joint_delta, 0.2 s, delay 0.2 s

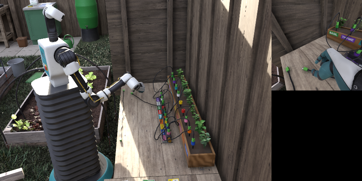R joints 13 10 98 45 -71 13, 517 -147 60, -4 64 -77, 100 6 0, 11, tips 16 28 124, 16 65 125, 6 43 75, -10 40 66, -21 39 60. Torso joints 420. Base. Camera -405 -1825 1066, 43 78 -47, 86 -51 -6

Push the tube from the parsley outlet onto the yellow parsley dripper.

R497492487495511488499t500500500i500500500m500500500r500500500l500500500 B500500500
